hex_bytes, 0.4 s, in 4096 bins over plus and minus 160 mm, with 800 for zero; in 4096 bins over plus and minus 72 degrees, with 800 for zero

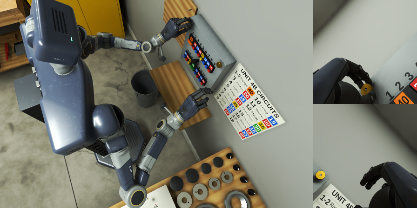R 240 673 328, 91 0 42, -8 -98 16, 40, tips 15 20 124, 23 74 125, 7 74 125, -10 40 66, -22 39 60. L 185 660 716, 91 0 42, -9 98 19, 14, tips 23 -36 122, 25 -65 125, 4 -66 125, -10 -41 57, -22 -41 51. Base. Camera 1989, 3 92 39, 100 -3 0

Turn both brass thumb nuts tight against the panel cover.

80080080080080080096480080080080080080080080080080080080080080080080080680A7F77FB81EFE87CC80B7F98008008008008008007F37E67F37FA7F17ED800800800
